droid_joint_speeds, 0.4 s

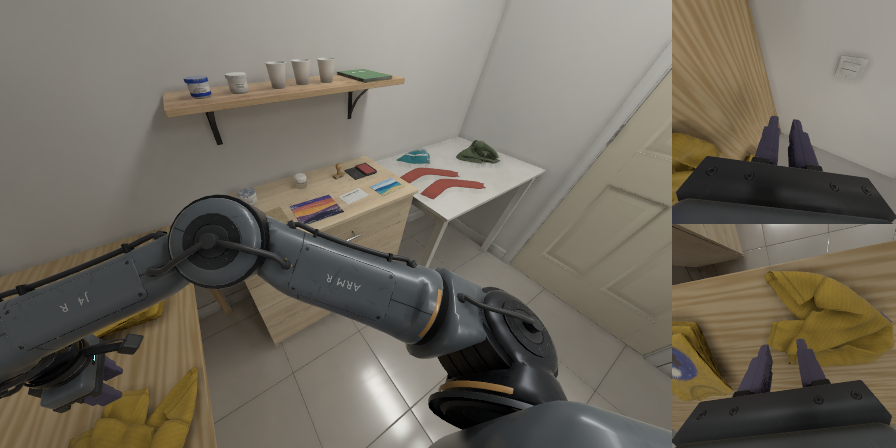R joints 111 -1 -129 58 -62 35 102, 643 -50 162, 10 3 -99, -77 64 -5, 36. L joints 19 27 -10 136 25 -90 -84, 545 322 307, 89 21 -41, 40 9 91, 18. Torso joints 329. Base. Head -72 42. Camera 187 -79 689, 23 -70 -67, -95 -31 0

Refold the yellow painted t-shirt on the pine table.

[0.00, -0.02, -0.01, -0.04, 0.00, 0.02, -0.01, 0.62, 0.02, -0.02, 0.01, -0.02, 0.00, 0.01, -0.03, 0.81, 0.000, 0.031, 0.018, -0.074, 0.00, 0.00]
